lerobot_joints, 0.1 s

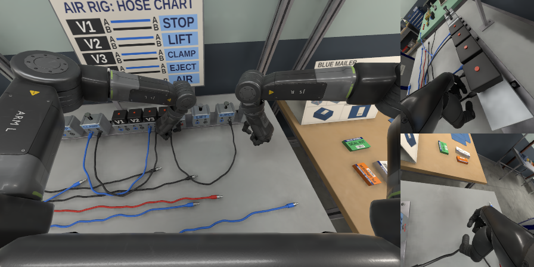R joints 98 36 -111 106 -83 97 12, 390 -196 950, 11 18 -98, -54 -81 -21, 9, tips 18 30 106, 18 64 108, 7 43 74, -10 40 66, -21 39 60. L joints 93 17 -117 88 -89 91 -8, 447 123 891, 3 -17 -99, 21 -96 17, 9, tips 18 -30 107, 18 -64 107, 7 -43 72, -10 -42 62, -21 -40 57. Torso joints 345. Base. Head 0 54. Camera 71 -1 1426, 58 0 -82, 0 -100 0
{"right_j1.pos": 97.9, "right_j2.pos": 35.6, "right_j3.pos": -110.7, "right_j4.pos": 106.0, "right_j5.pos": -83.2, "right_j6.pos": 96.9, "right_j7.pos": 12.3, "right_grip.pos": 9, "right_thumb_x.pos": 17.7, "right_thumb_y.pos": 29.9, "right_thumb_z.pos": 106.0, "right_index_x.pos": 17.8, "right_index_y.pos": 64.2, "right_index_z.pos": 108.0, "right_middle_x.pos": 6.5, "right_middle_y.pos": 43.5, "right_middle_z.pos": 74.3, "right_ring_x.pos": -9.6, "right_ring_y.pos": 40.1, "right_ring_z.pos": 65.8, "right_little_x.pos": -21.2, "right_little_y.pos": 39.1, "right_little_z.pos": 59.6, "left_j1.pos": 93.5, "left_j2.pos": 16.9, "left_j3.pos": -116.7, "left_j4.pos": 87.8, "left_j5.pos": -89.4, "left_j6.pos": 91.1, "left_j7.pos": -7.8, "left_grip.pos": 9, "left_thumb_x.pos": 17.8, "left_thumb_y.pos": -29.8, "left_thumb_z.pos": 107.5, "left_index_x.pos": 17.9, "left_index_y.pos": -64.1, "left_index_z.pos": 107.2, "left_middle_x.pos": 6.6, "left_middle_y.pos": -43.2, "left_middle_z.pos": 71.6, "left_ring_x.pos": -9.9, "left_ring_y.pos": -41.5, "left_ring_z.pos": 61.9, "left_little_x.pos": -21.4, "left_little_y.pos": -40.0, "left_little_z.pos": 56.7, "t1.pos": 344.5, "forward.pos": 0.0, "left.pos": 0.0, "turn_left.pos": 0.0, "pan.pos": -0.1, "tilt.pos": 54.1}

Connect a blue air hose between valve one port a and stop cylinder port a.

{"right_j1.pos": 97.8, "right_j2.pos": 35.5, "right_j3.pos": -110.7, "right_j4.pos": 105.8, "right_j5.pos": -83.2, "right_j6.pos": 96.9, "right_j7.pos": 12.2, "right_grip.pos": 9, "right_thumb_x.pos": 17.7, "right_thumb_y.pos": 29.8, "right_thumb_z.pos": 106.1, "right_index_x.pos": 17.8, "right_index_y.pos": 64.0, "right_index_z.pos": 108.0, "right_middle_x.pos": 6.5, "right_middle_y.pos": 43.5, "right_middle_z.pos": 74.4, "right_ring_x.pos": -9.6, "right_ring_y.pos": 40.0, "right_ring_z.pos": 65.8, "right_little_x.pos": -20.7, "right_little_y.pos": 39.1, "right_little_z.pos": 59.0, "left_j1.pos": 93.5, "left_j2.pos": 16.9, "left_j3.pos": -116.8, "left_j4.pos": 87.8, "left_j5.pos": -89.5, "left_j6.pos": 91.1, "left_j7.pos": -7.8, "left_grip.pos": 10, "left_thumb_x.pos": 17.7, "left_thumb_y.pos": -29.4, "left_thumb_z.pos": 106.2, "left_index_x.pos": 18.0, "left_index_y.pos": -64.5, "left_index_z.pos": 107.2, "left_middle_x.pos": 6.4, "left_middle_y.pos": -43.5, "left_middle_z.pos": 73.7, "left_ring_x.pos": -9.9, "left_ring_y.pos": -41.5, "left_ring_z.pos": 63.9, "left_little_x.pos": -21.4, "left_little_y.pos": -39.8, "left_little_z.pos": 58.2, "t1.pos": 344.5, "forward.pos": 0.1, "left.pos": 0.0, "turn_left.pos": 0.0, "pan.pos": -0.2, "tilt.pos": 54.0}
